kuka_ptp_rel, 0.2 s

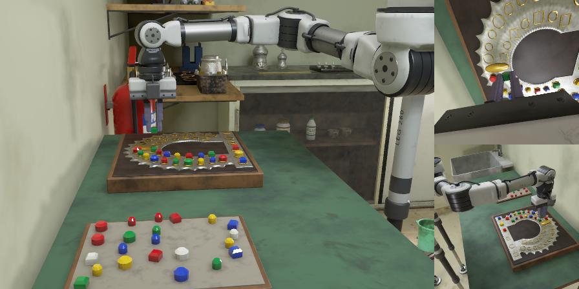R joints 79 99 -93 87 100 -88 -82, 704 -326 100, 0 0 -100, -100 -1 0, 15. Torso joints 595. Base. Camera 743 753 364, -17 -94 -28, -98 18 1

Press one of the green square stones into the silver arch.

PTP_REL {A1 0.03, A2 -0.82, A3 -1.07, A4 -3.36, A5 -0.16, A6 0.64, A7 -1.07}
GRIP(0.0)
